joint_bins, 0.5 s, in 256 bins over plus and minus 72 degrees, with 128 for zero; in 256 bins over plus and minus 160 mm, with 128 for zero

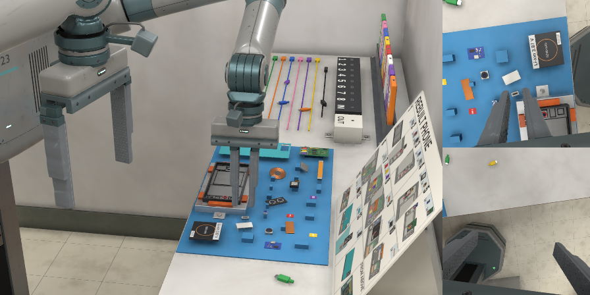R joints 120 54 -93 106 -66 106 -125, 523 -323 314, 0 0 -100, 0 -100 0, 128. L joints 108 32 -118 114 97 -60 4, 549 116 49, 3 -11 -99, -95 -30 1, 22. Torso joints 620. Base. Camera 1047 -1011 768, -39 81 -44, 90 43 -1

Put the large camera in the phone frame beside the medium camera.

128 128 128 128 128 128 128 255 123 115 127 106 133 122 120 43 128 128 128 128
